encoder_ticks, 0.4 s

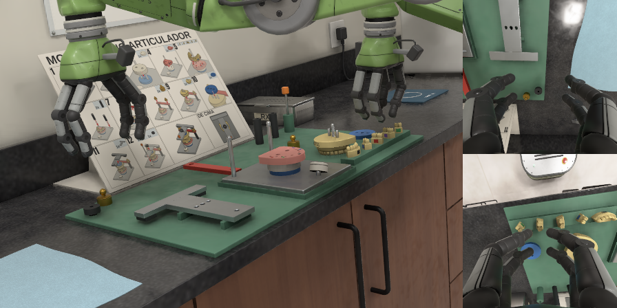R joints -15 -29 60 85 121 144 53, 420 -112 70, 9 -1 -100, 9 100 0, 21, tips 18 -19 146, 18 18 147, -18 19 147, -18 -19 147. L joints 25 23 48 39 123 144 10, 569 422 145, 0 0 -100, -2 100 0, 80, tips 18 48 147, 18 -48 147, -18 -48 147, -18 48 146. Torso joints 809. Base. Camera -199 929 327, 68 -68 -25, -72 -68 -13
1876,1722,2726,3012,3429,3685,2648,21,18,-19,146,18,18,147,-18,19,147,-18,-19,147,2330,2312,2599,2497,3449,3686,2158,80,18,48,147,18,-48,147,-18,-48,147,-18,48,146,809,0,0,2048

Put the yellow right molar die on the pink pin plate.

1875,1726,2715,3015,3433,3679,2660,21,18,-19,146,18,19,147,-18,19,147,-18,-19,147,2328,2310,2599,2498,3448,3687,2158,81,18,47,146,18,-49,147,-18,-48,147,-18,48,146,809,0,0,2048
